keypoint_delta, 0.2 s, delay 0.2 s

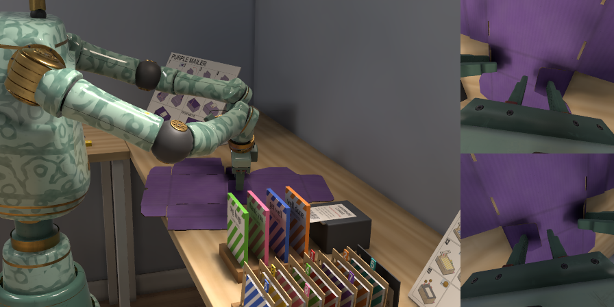R 28 595 1584, -2 93 38, -5 -38 92, 39. L 26 595 1711, 2 93 -37, -3 37 93, 39. Base. Camera 647, 0 31 95, 100 -1 0

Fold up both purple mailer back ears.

R457445484505509418501520487 L455447512496508582499520512 B500500500
